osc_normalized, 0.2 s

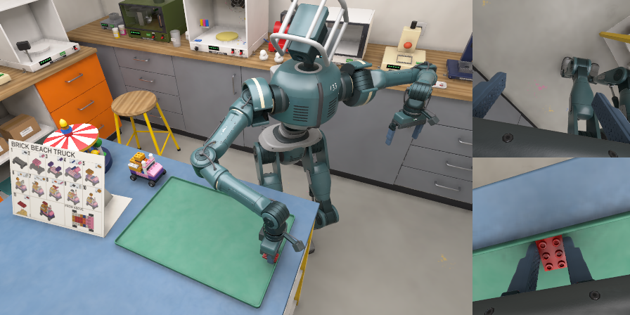R 511 -308 17, 0 -1 -100, 74 -67 0, 31. L 249 328 148, 0 1 -100, 0 -100 -1, 110. Base. Camera 1003 -520 906, -74 17 -66, 26 96 -5

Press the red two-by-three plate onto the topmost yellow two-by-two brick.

[-0.008, -0.007, 0.080, 0.000, 0.000, 0.000, 0.65, 0.000, 0.000, 0.000, 0.000, 0.000, 0.000, -1.00, 0.000, 0.000, 0.000]
